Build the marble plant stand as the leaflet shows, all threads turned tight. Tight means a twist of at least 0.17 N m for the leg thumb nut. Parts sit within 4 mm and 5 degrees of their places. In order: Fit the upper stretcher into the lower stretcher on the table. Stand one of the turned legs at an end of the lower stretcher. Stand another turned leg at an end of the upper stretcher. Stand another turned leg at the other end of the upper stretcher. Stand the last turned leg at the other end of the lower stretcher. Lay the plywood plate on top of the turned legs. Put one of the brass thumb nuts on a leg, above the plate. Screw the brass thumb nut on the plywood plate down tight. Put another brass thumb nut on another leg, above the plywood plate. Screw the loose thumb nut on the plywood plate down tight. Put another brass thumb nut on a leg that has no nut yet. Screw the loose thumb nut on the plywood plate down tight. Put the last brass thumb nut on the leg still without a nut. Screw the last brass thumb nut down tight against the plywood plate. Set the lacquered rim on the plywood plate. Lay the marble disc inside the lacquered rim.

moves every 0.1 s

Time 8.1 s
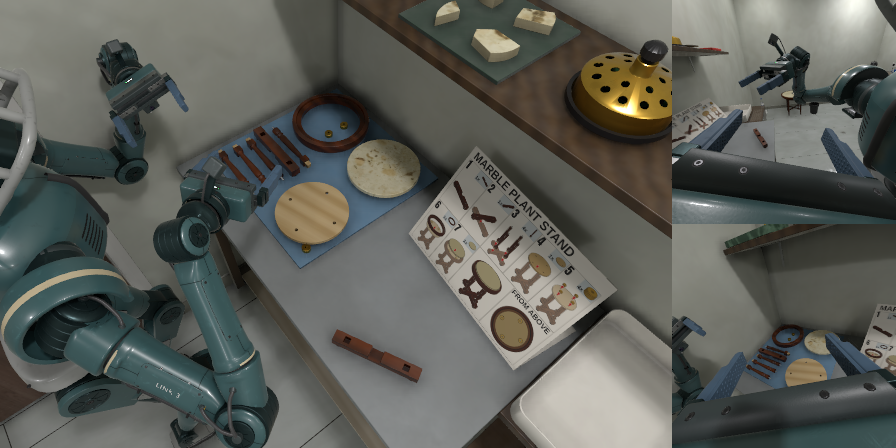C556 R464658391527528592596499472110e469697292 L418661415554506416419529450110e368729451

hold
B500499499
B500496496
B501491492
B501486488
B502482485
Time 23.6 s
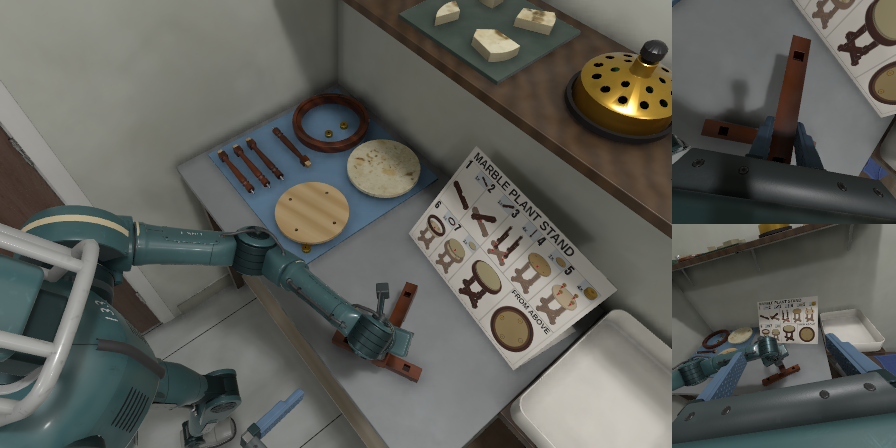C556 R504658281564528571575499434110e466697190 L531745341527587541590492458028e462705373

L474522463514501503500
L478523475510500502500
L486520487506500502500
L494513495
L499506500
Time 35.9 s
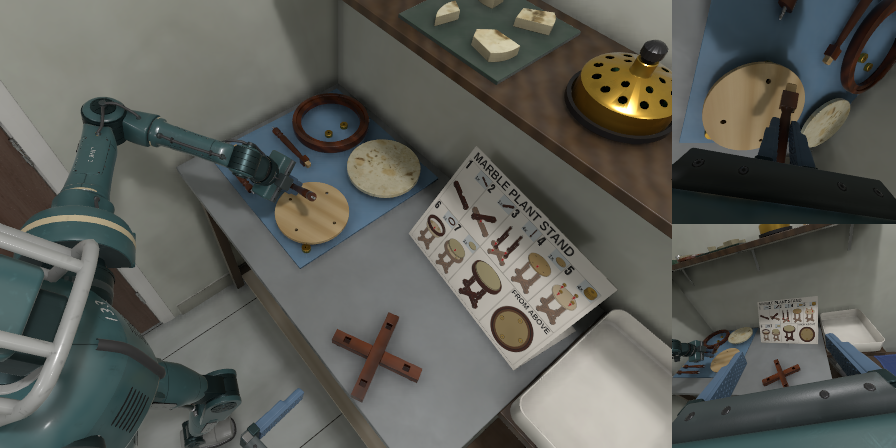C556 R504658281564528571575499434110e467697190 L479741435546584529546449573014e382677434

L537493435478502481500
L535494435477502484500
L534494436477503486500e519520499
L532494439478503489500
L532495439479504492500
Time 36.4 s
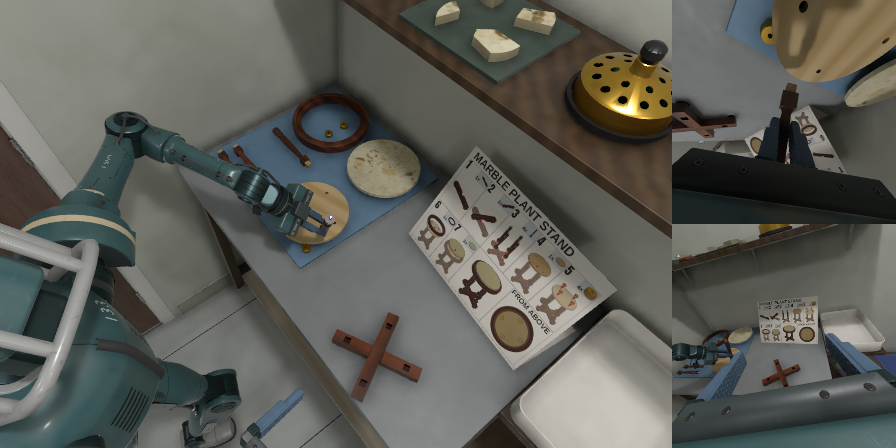C556 R504658281564528571575499434110e466697190 L497737402569573495537470588014e391688434

L532497438479504494500
L532497438481504495500
L531498439483504496500
L532499439485504498500
L531500440487504499500
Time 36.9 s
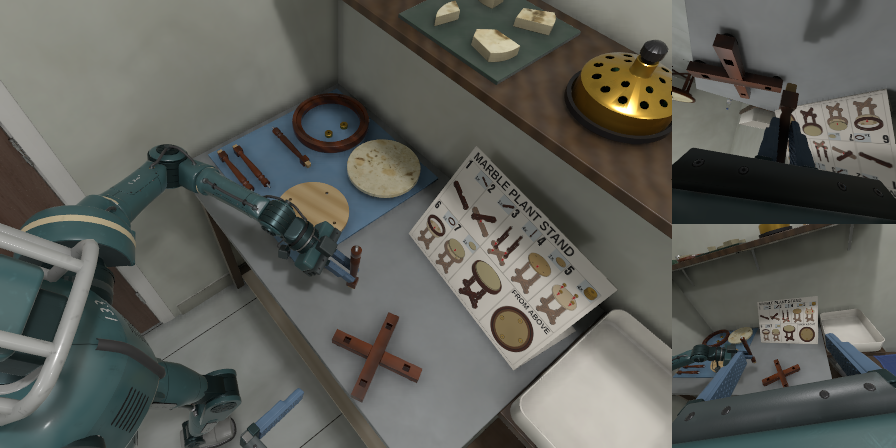C556 R504658281564528571575499434110e466697190 L514736370573561468542497591014e410706426

L531500441491503499500
L532502441494502499500
L533504444e544519461
L533507446501500499500e542515458
L530511457504499498500e535511461
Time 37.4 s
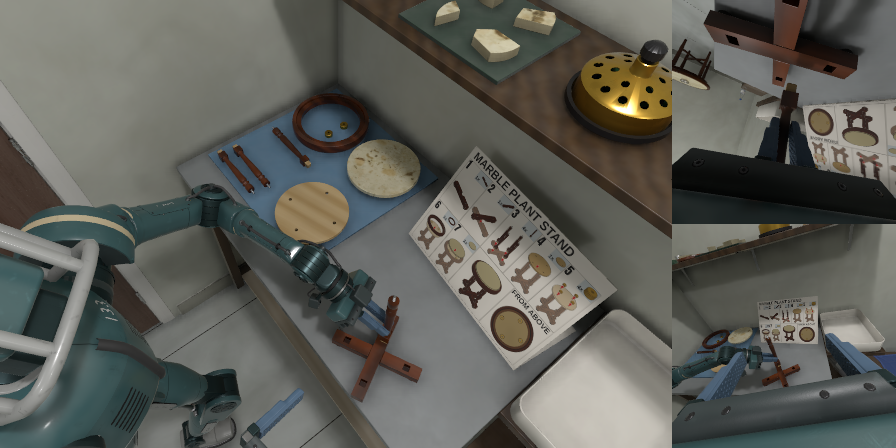C556 R504658281564528571575499434110e466697190 L532737339572557461545504589014e433718407

L526514469505498499500
L519513483
L512510493
L506506499
hold
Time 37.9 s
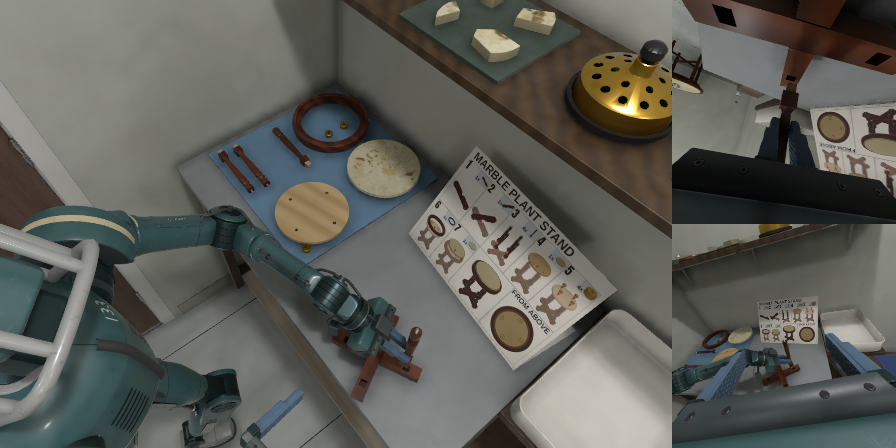C556 R504658281564528571575499434110e467697190 L541743330573558464544500590014e441720396

hold
hold
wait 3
L500501500
L500502500500500499500
L500504499
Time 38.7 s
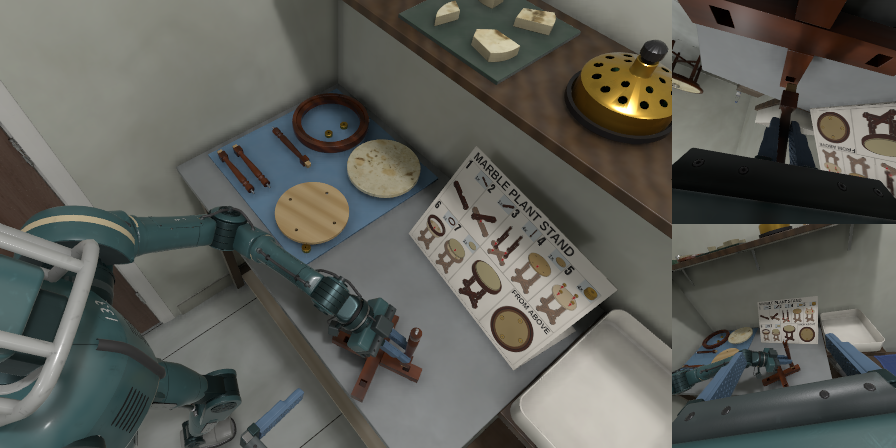C556 R504658281564528571575499434110e467697190 L541743330574557464544500590014e441720396

L500505499
L500505499
L500504499
L500504499
L502503499
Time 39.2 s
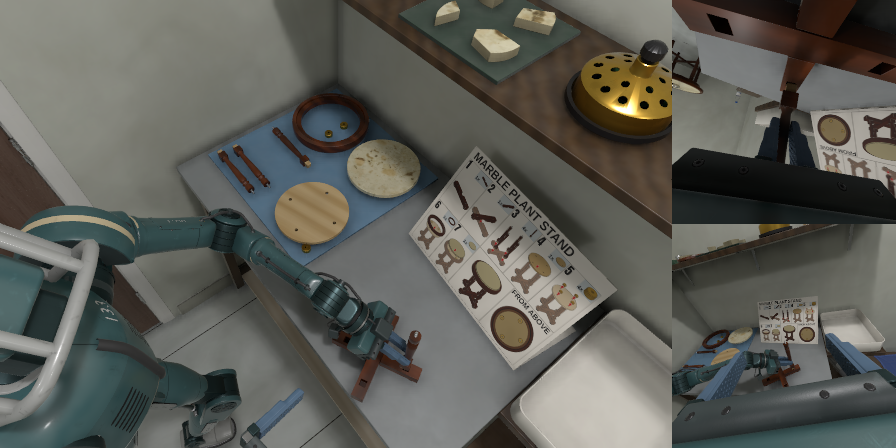C556 R504658281564528571575499434110e467697190 L541746330574557464544500590014e441721395

L503503499
L503502498
L502503498
L500503500
L499504501
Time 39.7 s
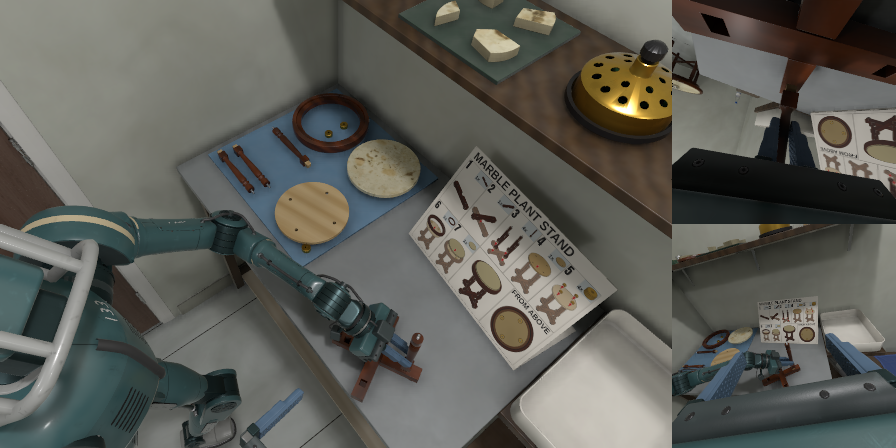C556 R504658281564528571575499434110e467697190 L542747329574557464544500590014e441722394

L500505500
L500505500
L500506500
L500506500
L500505500
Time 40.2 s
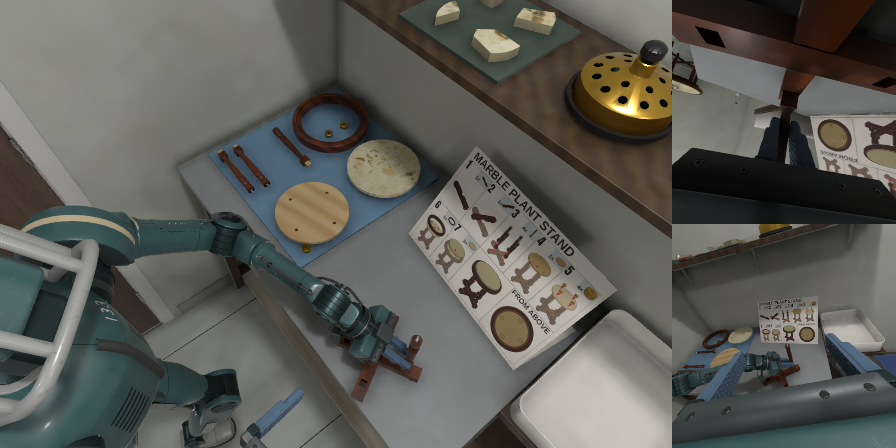C556 R504658281564528571575499434110e467697190 L542750329574557464544500590014e441723394

L500506500
L500500500500500500500
hold
hold
hold
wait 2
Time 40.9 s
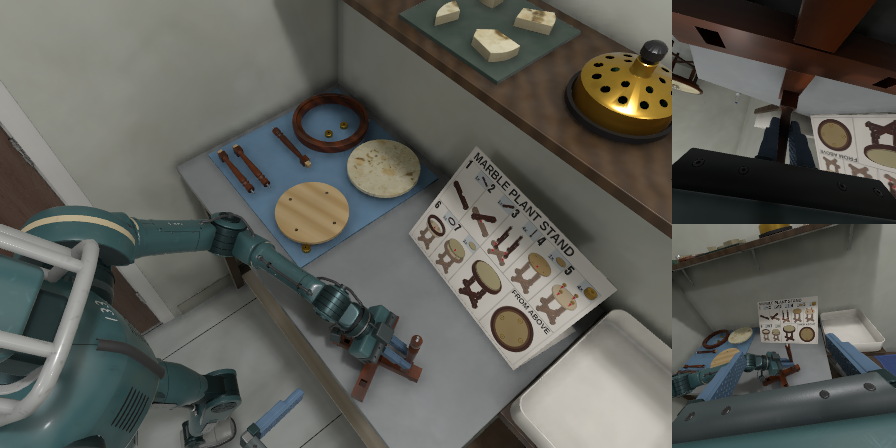C556 R504658281564528571575499434110e467697190 L542750329574557464544500590014e440723394

L500500500500500500524
hold
hold
hold
hold
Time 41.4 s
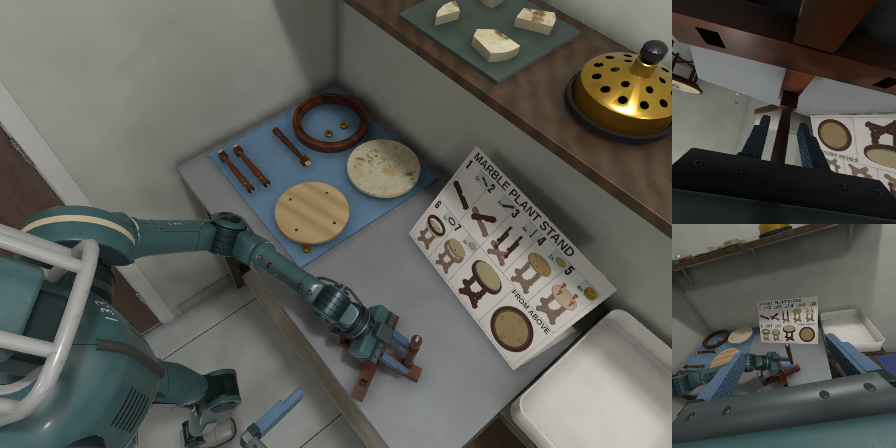C556 R504658281564528571575499434110e467697190 L542750329574557464544500590038e440723394

L499500501
L497499502
L490496505
L481492510500500501500
L471490519503501503500
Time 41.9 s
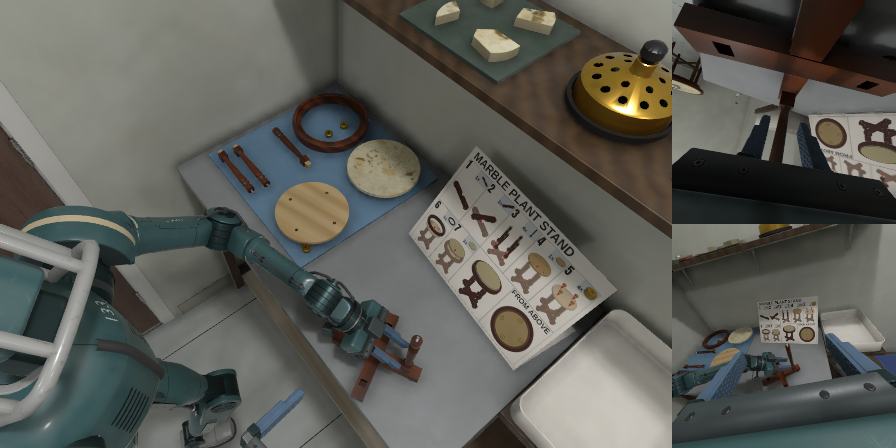C556 R504658281564528572575499434110e467697190 L536747332574557464544500590038e437723397

L465489528505502506500
L461490539509504511500
L460492549512505516500
L460494555514506518500
L459496557514506518500
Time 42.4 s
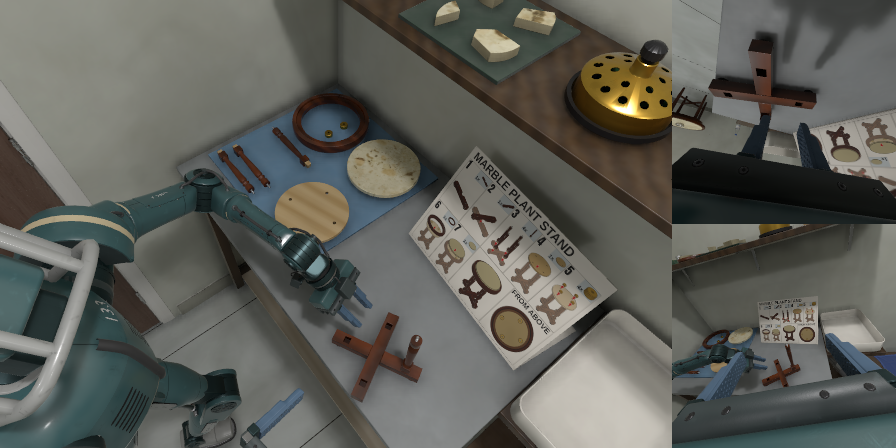C556 R504658281564528572575499434110e466697190 L515743355555579472552494586038e428711416

L460496558514505517500
L461496559513505516500
L461497560513505515500
L461497560512505515500
L460497565513505515500
